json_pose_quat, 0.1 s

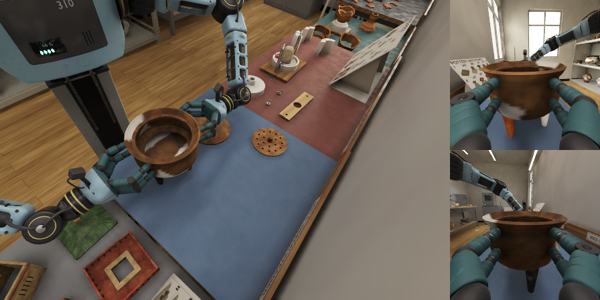R 447 1 964, -13 99 7, 99 13 3, 75, tips 19 -45 131, 19 46 131, -19 47 131, -19 -48 130. L 422 172 963, 14 -99 7, -99 -14 -3, 75, tips 19 45 131, 19 -46 131, -19 -48 131, -19 47 130. Camera 795 -44 1436, -42 42 -81, 62 78 8
{"right": {"position": [0.447, 0.001, 0.964], "rotation": [0.543, -0.442, -0.520, -0.489], "gripper": 0.075, "thumb": [0.019, -0.045, 0.131], "index": [0.019, 0.046, 0.131], "middle": [-0.019, 0.047, 0.131], "ring": [-0.019, -0.048, 0.130]}, "left": {"position": [0.422, 0.172, 0.963], "rotation": [0.471, 0.506, -0.455, 0.561], "gripper": 0.075, "thumb": [0.019, 0.045, 0.131], "index": [0.019, -0.046, 0.131], "middle": [-0.019, -0.048, 0.131], "ring": [-0.019, 0.047, 0.130]}}

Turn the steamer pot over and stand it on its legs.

{"right": {"position": [0.443, 0.012, 0.968], "rotation": [0.551, -0.437, -0.515, -0.490], "gripper": 0.073, "thumb": [0.018, -0.045, 0.131], "index": [0.019, 0.044, 0.131], "middle": [-0.019, 0.004, 0.123], "ring": [-0.019, -0.003, 0.122]}, "left": {"position": [0.422, 0.160, 0.968], "rotation": [0.477, 0.501, -0.453, 0.562], "gripper": 0.073, "index": [0.019, -0.044, 0.131], "middle": [-0.019, -0.005, 0.124], "ring": [-0.019, 0.004, 0.123]}}
